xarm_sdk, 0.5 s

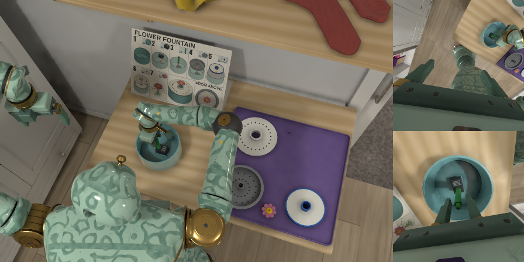R 447 -32 992, 0 0 -100, -95 31 0, 34. L 327 217 1367, 0 -1 -100, 2 -100 1, 110. Base. Camera -164 -280 2279, 45 6 -89, 3 -100 -6
right.set_servo_cartesian([446.9, -31.9, 991.6, -180.0, -0.1, -108.1])
right.set_gripper_position(260)
left.set_servo_cartesian([326.6, 217.4, 1367.2, 179.2, -0.2, 1.0])
left.set_gripper_position(850)
base.move(0.0, 0.0, 0.0)

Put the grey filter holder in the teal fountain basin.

right.set_servo_cartesian([436.1, -54.4, 1034.1, -179.9, 0.0, -108.0])
left.set_servo_cartesian([326.4, 217.6, 1367.3, 179.2, -0.2, 1.0])
